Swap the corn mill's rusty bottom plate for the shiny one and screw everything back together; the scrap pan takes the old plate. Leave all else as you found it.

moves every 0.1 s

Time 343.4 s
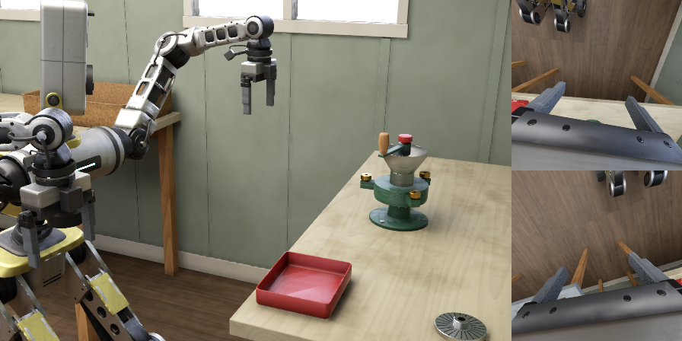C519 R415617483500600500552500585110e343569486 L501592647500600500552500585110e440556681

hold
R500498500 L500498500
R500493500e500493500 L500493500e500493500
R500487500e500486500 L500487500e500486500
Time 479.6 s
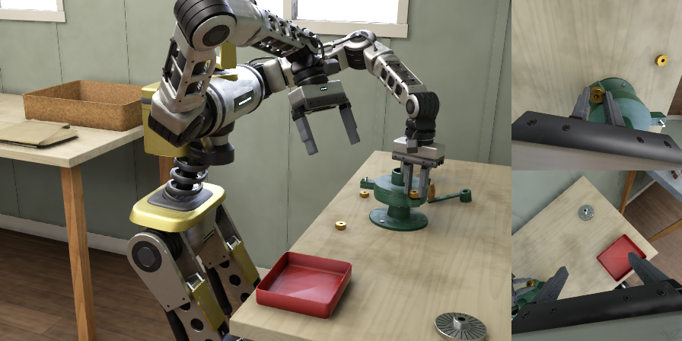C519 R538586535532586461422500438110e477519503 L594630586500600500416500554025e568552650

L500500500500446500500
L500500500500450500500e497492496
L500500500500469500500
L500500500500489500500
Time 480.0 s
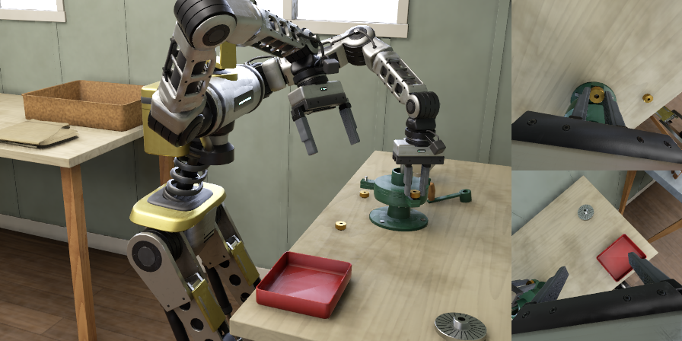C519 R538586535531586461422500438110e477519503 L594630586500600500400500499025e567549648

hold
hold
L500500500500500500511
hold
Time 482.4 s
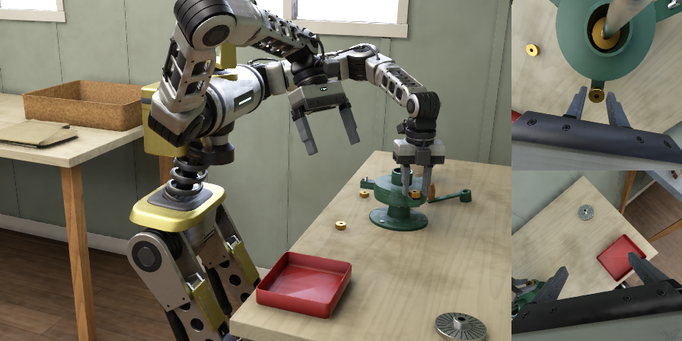C519 R538586535531586461422500438110e477519503 L594630586500600500600500501036e571561653

L500500500500500500478
hold
hold
hold
L500500500500496499500
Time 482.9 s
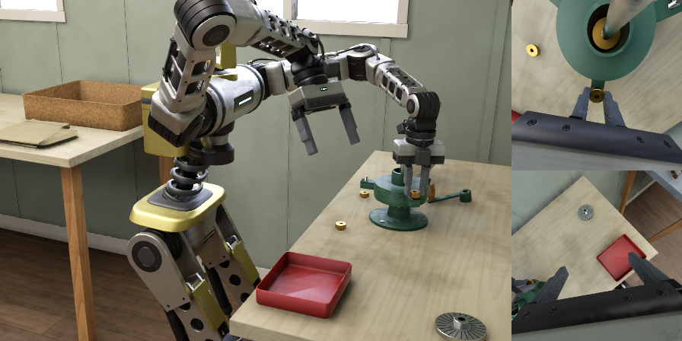C519 R538586535531586461422500438110e477519503 L594630586499600500600501501025e571561653

L500500500500478499500
L500500500500459500500e499494498
L500500500500450500500
L500500500500449500500
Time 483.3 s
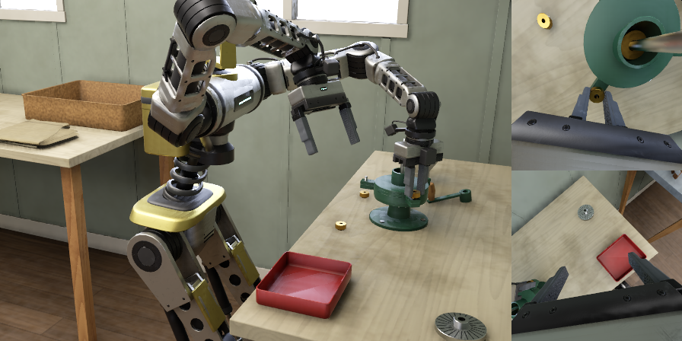C519 R538586535532586461422500438110e477519503 L594630586500600500586500551025e570559653

L500500500500449500500e499494497
L500500500500448500500
L500500500501448500500
L500500500501449500500e498493496
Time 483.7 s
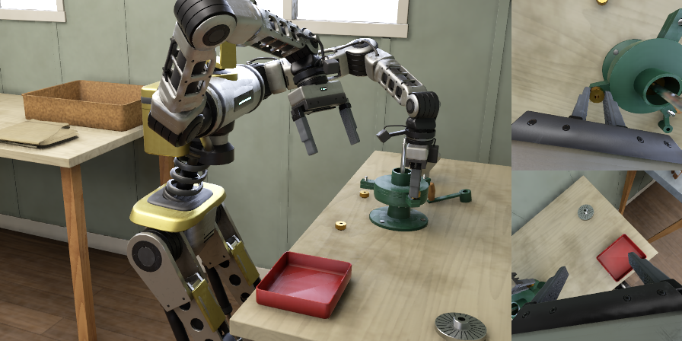C519 R538586535531586461422500438110e477519503 L594630586500600500524500597025e570557652

L501500500500449500500
L501500500500449500500e498493497
L501500500500449500500
L500500500500449500500
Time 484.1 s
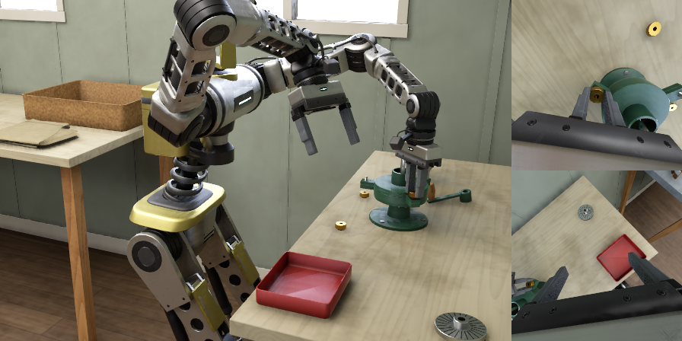C519 R538586535531586461422500438110e477519503 L594630586500600500449500586025e569554651

L500500500500448500500e497491496
L500500500500448500500
L500500500500449500500
L500500501500453500500e497491495
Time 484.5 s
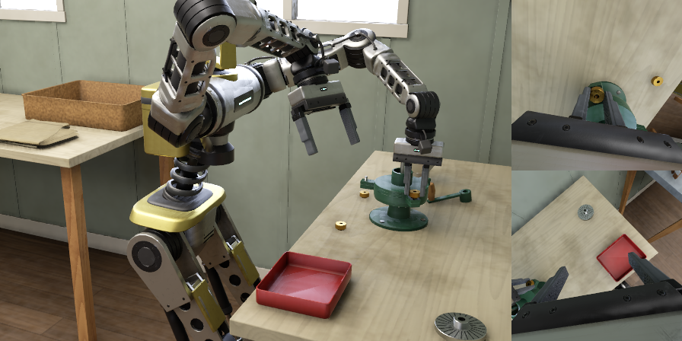C519 R538586535531586461422500438110e477519503 L594630586500600500403500525025e568551649

L500500501500470500500
hold
hold
hold
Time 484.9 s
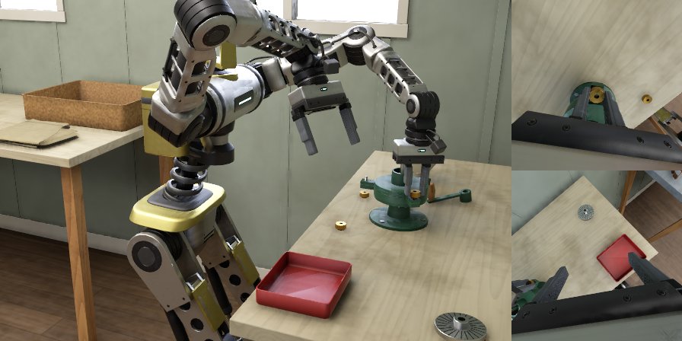C519 R538586535531586461422500438110e477519503 L594630586500600500400500498025e567549648

L500500500500500500511
hold
hold
hold
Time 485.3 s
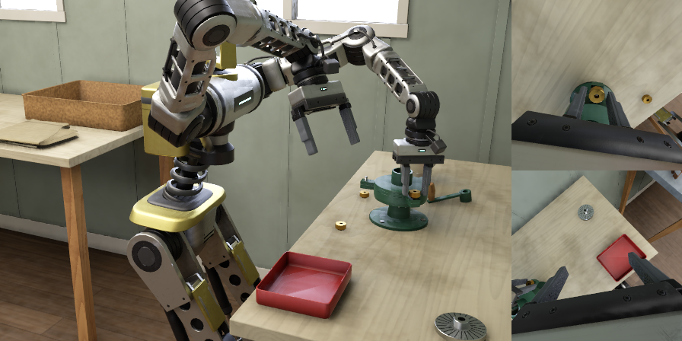C519 R538586535531586461422500438110e477519503 L594630586500600500400500498036e567549648

L500500500500504500500
L500500500500523500500
L500500500500543500500
L500500500500552500500e503508503
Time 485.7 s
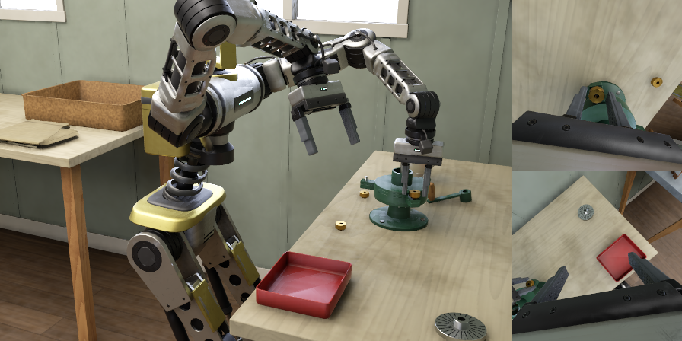C519 R538586535531586461422500438110e477519503 L594630586500600500409500541036e568551649

L500500500500554500500
L500499500500554500500
L500500501500553500500e502506502
L500500500500553500500
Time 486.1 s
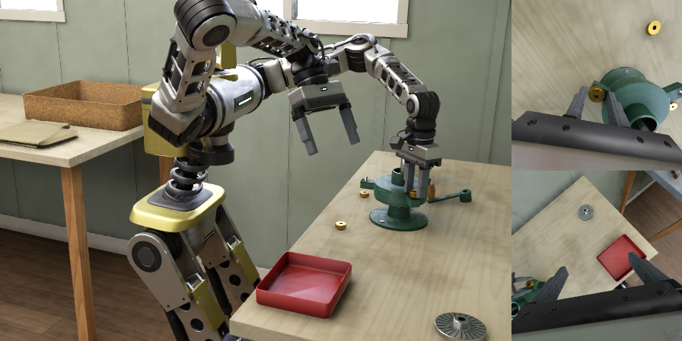C519 R538586535531586461422500438110e477519503 L594630586500600500459500591036e569554651

L500500500500554500500
L500501500500554500500e502506502
L500500500500554500500
L500500499500554500500
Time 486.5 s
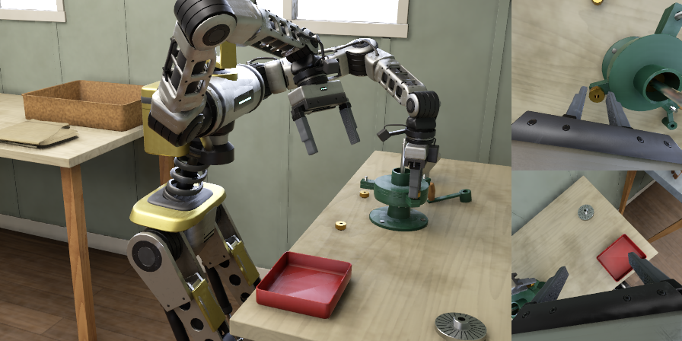C519 R538586535531586461422500438110e477519503 L594630586500600500548500588036e570557652

L500501500500553500500e501505501
L500500500500553500500
L500499500500554500500
L500500501500554500500e501504501
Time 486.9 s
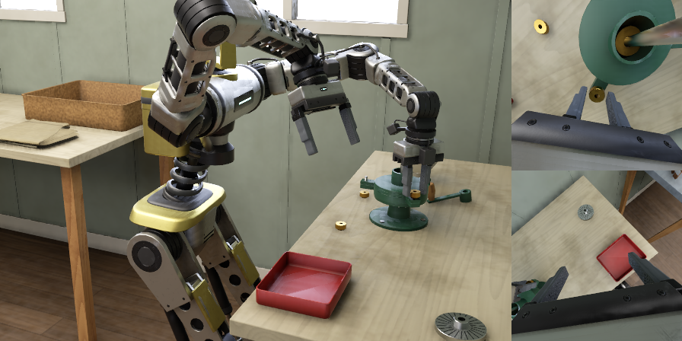C519 R538586535531586461422500438110e477519503 L594630586500600500597500524036e571560653

L500500501500554500500
L500500499500554500500
L500501500500554500500e501504500
L500500500500553500500
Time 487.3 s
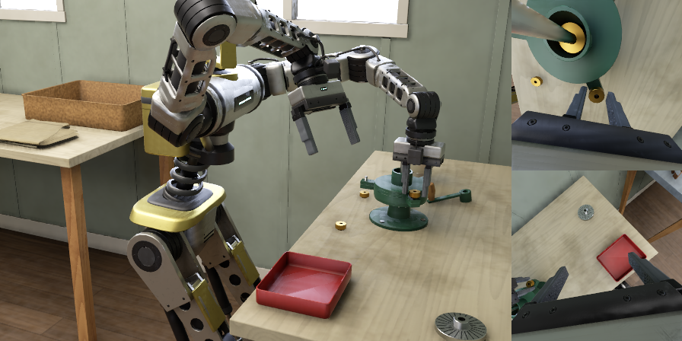C519 R538586535531586461422500438110e477519503 L594630586500600500584500445036e571562653

L500500500500553500500
L500500500500554500500e500503502
L500500500500554500500
L500500500500554500500
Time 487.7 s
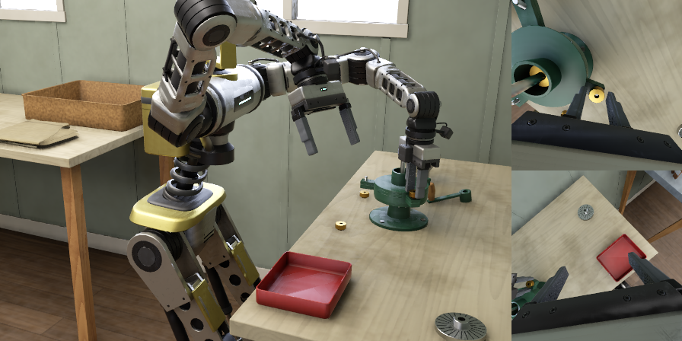C519 R538586535531586461422500438110e477519503 L594630586500600501517501401036e571564654

L500500500500554500500e500503502
L500500500499554500500
L500500500500553500500e500502501
L500500500500553500500
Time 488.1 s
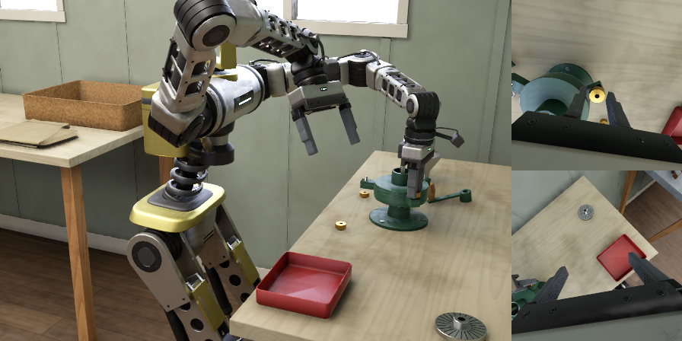C519 R538586535531586461422500438110e477520503 L594630586500600500440500420036e571565654

L500500499500550500500
L500500500500531500500e500500500
L500500500500511500500
L500500500
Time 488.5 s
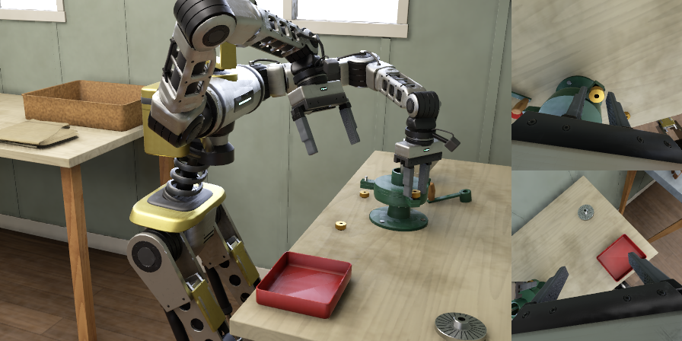C519 R538586535532586461422500438110e477519503 L594630586500600500414500449036e571566654

L500501500500500500478
hold
hold
hold
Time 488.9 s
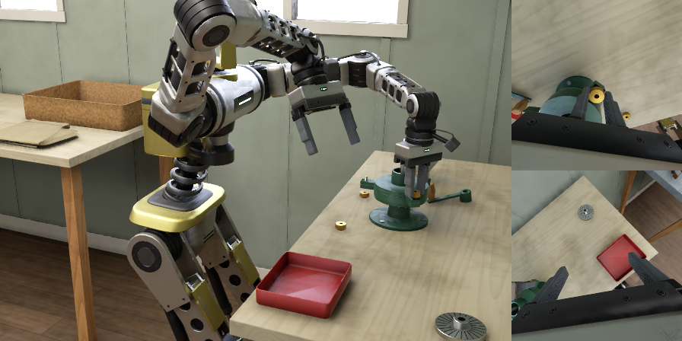C519 R538586535531586461422500438110e477520503 L594630586500600500414500449027e571566654

L500500500500496500500
L500500500500477500500
L500500500500456500500
L500499500500448500500e499495501
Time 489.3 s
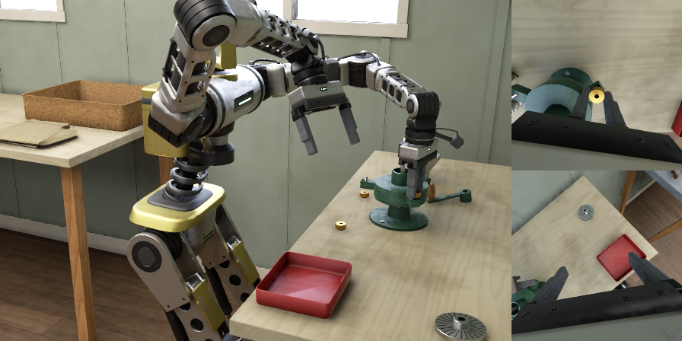C519 R538586535531586461422500438110e477520503 L594630586500600500445500417027e571566654

L500499500500447500500
L500500500500446500500
L500500500500446500500e499495500
L500500500500446500500
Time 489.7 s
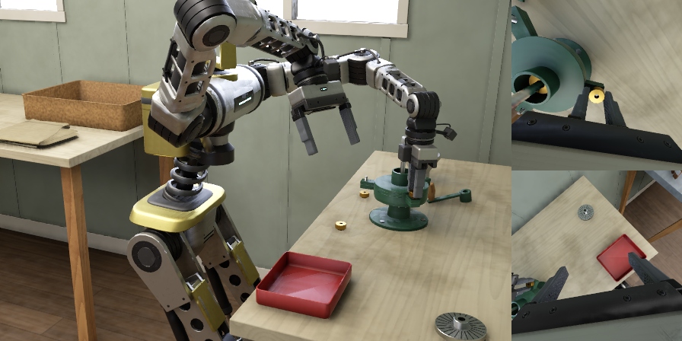C519 R538586535531586461422500438110e477519503 L594630586500600500513500401027e571564654

L500500500500446500500
L500500500500446500500e499495500
L500500500500446500500
L500500500500446500500
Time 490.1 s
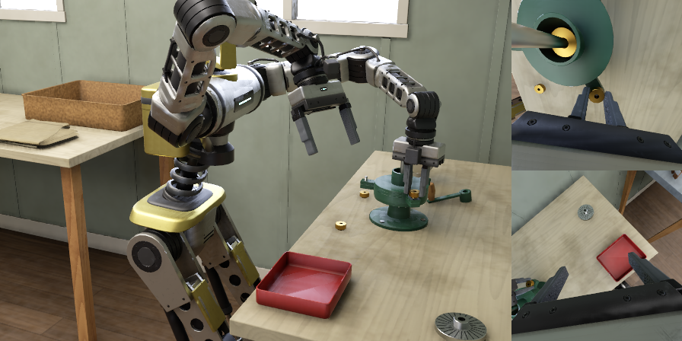C519 R538586535531586461422500438110e477520503 L594630586500600500587500451027e571562653

L500500500500446500500e499494499
L500499500500447500500
L500499500500447500500
L500499500500446500500e499494498
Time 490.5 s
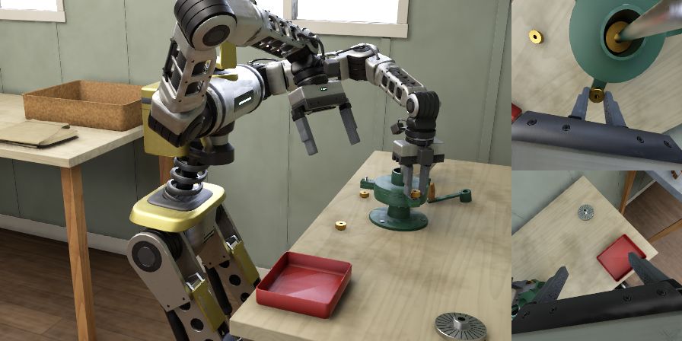C519 R538586535531586461422500438110e477519503 L594630586500600500595500530027e571561653

L500499500500446500500
L500500500500446500500e499494497
L500500500500446500500
L500500500500446500500e498492497
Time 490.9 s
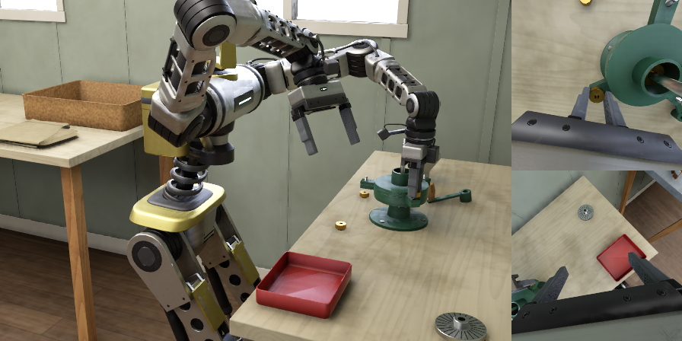C519 R538586535531586461422500438110e477519503 L594630586500600500542500591027e570558652

L500500500500446500500
L500500500500446500500
L500500500500447500500e498493497
L500500500500447500500
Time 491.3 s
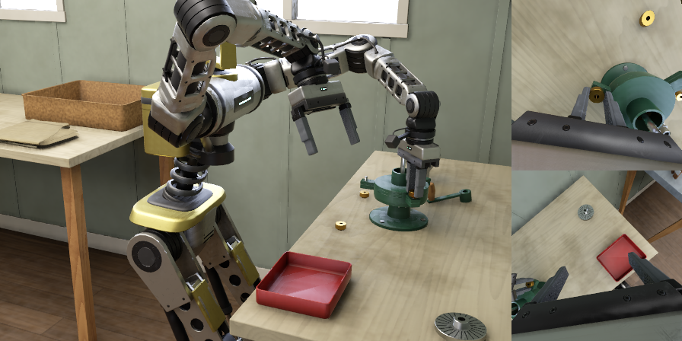C519 R538586535531586461422500438110e477519503 L594630586500600500463500593027e569555651

L500499500500446500500
L500499500500446500500e498492496
L500499500500446500500
L500500500500446500500e497491495
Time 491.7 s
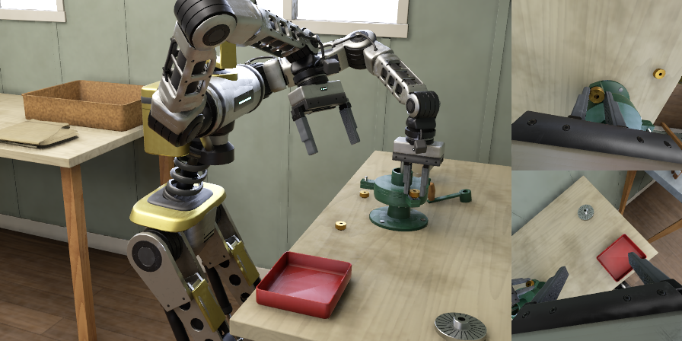C519 R538586535531586461422500438110e477519503 L594630586500600500411500545027e568552650

L500500500500450500500
L500500500500469500500
L500500500500489500500
hold
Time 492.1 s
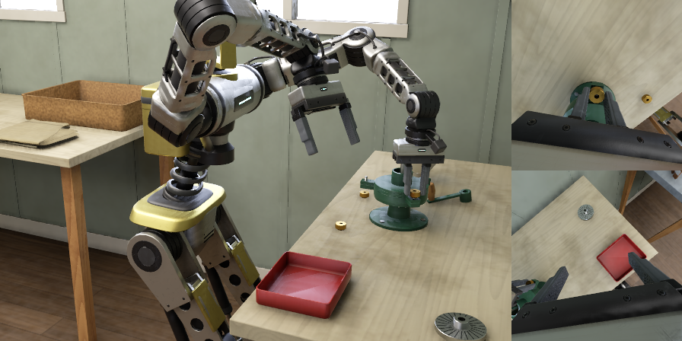C519 R538586535531586461422500438110e477519503 L594630586500600500400500498027e568549648

hold
L500500500500500500510
hold
hold
hold
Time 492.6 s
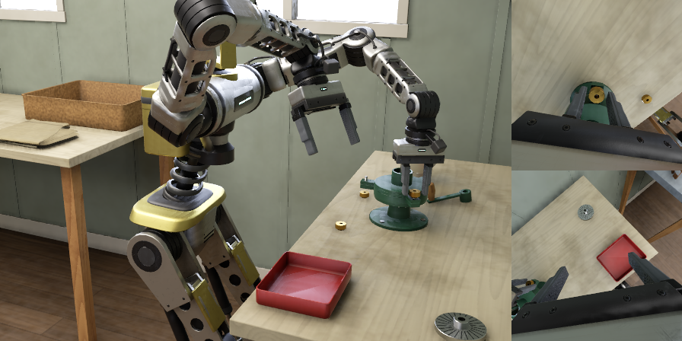C519 R538586535531586461422500438110e477519503 L594630586500600500400500498037e568549648

L500500501500504500500
L500500501500523500500
L500500500500544500500e502505502
L500500500500552500500
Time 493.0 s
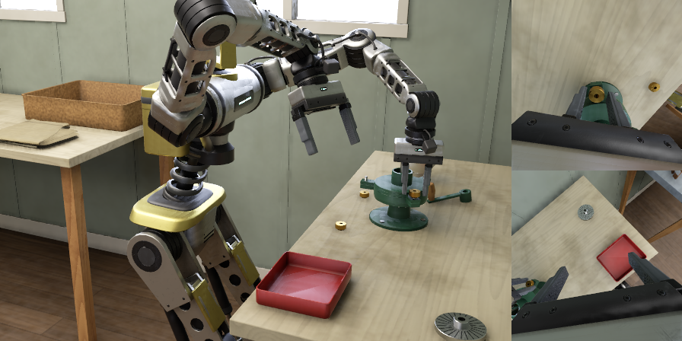C519 R538586535531586461422500438110e477519503 L594630586500600500405500532037e568551649

L500500500500553500500
L500500500500554500500e502507503
L500500500500554500500
L500499500500554500500
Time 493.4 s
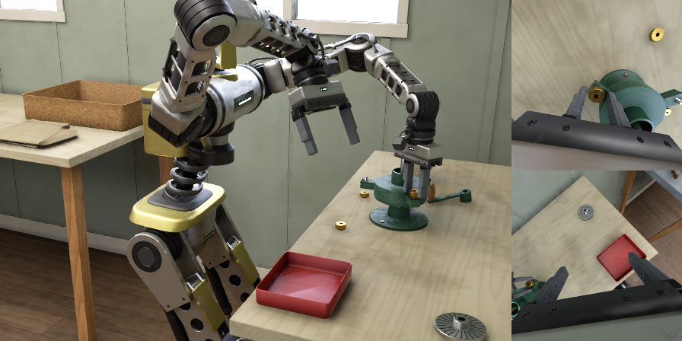C519 R538586535531586461422500438110e477520503 L594630586500600500459500591037e569554651

L500500500500554500500e502506501
L500501500500553500500
L500500499500553500500
L500500500500554500500e501504502
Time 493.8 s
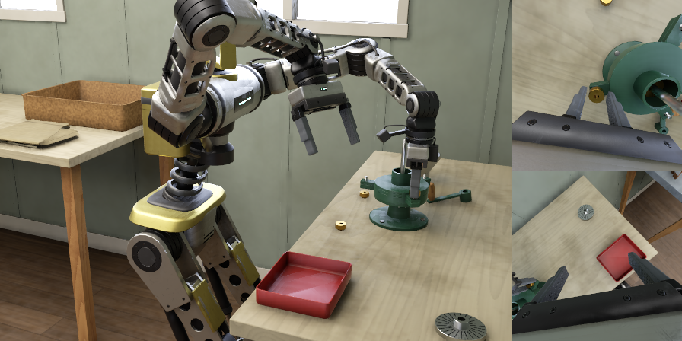C519 R538586535531586461422500438110e477519503 L594630586500600500539500592037e570558652

L501500500500554500500
L500500500500554500500
L500500500500553500500e501505501
L500500500500553500500
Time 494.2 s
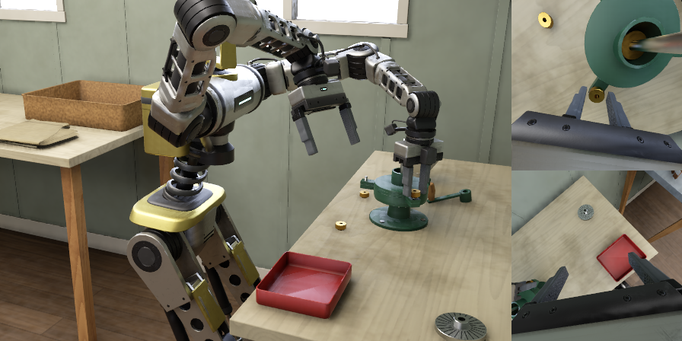C519 R538586535531586461422500438110e477519503 L594630586500600500590500544037e571560653

L500500500500554500500
L500500500500554500500e501504500
L500500500500554499500
L500500500500554499500
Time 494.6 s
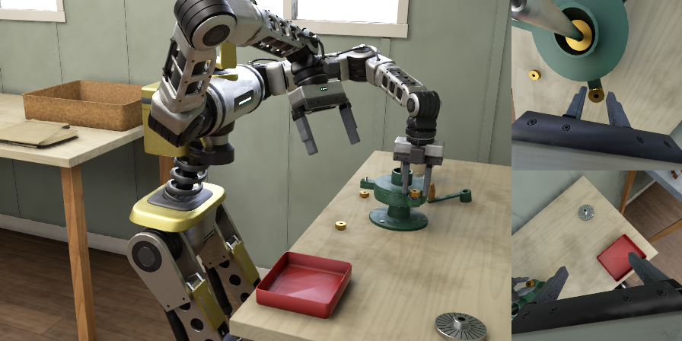C519 R538586535532586461422500438110e477519503 L594629586500600500589500454037e571562653

L500501500500554500500e500502501
L500500500500553500500
L500499500500553500500
L500500500500554500500
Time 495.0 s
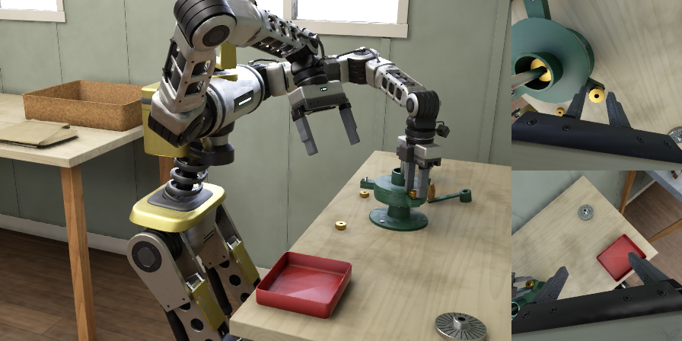C519 R538586535531586461422500438110e477520503 L594629586500600500527500404037e571564654

L500500500500554500500e500501501
L500501500500554500500
L500500500500554500500
L500500500500553500500e500502501
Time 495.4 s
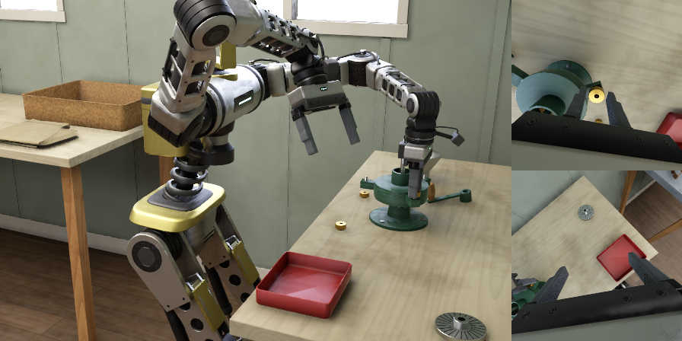C519 R538586535532586461422500438110e477519503 L594630586500600500448500415037e571566654

L500500500500550500500
L500500500500531500500
L500500500500510500500
hold
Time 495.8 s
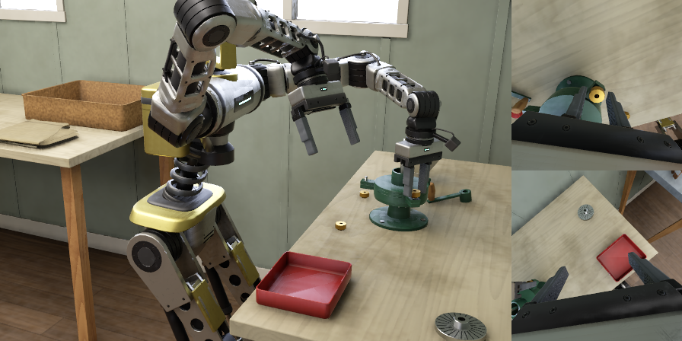C519 R538586535531586461422500438110e477519503 L594630586500600500414500448037e571566654

L500500500500500500477
hold
hold
hold
